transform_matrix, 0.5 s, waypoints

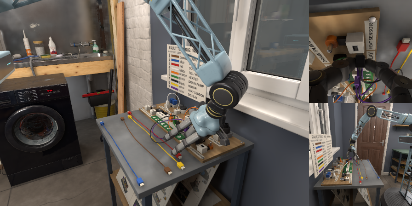R 765 -211 52, 5 50 -86, -99 10 0, 12, tips 0 -20 176, 30 105 171, 0 16 178, -30 114 166. Base. Camera 354 -707 447, 40 84 -36, 90 -44 -2
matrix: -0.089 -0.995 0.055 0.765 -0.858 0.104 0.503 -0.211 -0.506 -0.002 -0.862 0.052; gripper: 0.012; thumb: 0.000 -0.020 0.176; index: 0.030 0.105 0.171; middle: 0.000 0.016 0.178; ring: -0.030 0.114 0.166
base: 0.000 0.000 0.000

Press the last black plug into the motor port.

matrix: -0.097 -0.995 0.040 0.764 -0.925 0.105 0.364 -0.224 -0.367 -0.002 -0.930 0.062; gripper: 0.000; thumb: 0.000 -0.017 0.175; index: 0.030 0.106 0.171; middle: 0.000 0.010 0.176
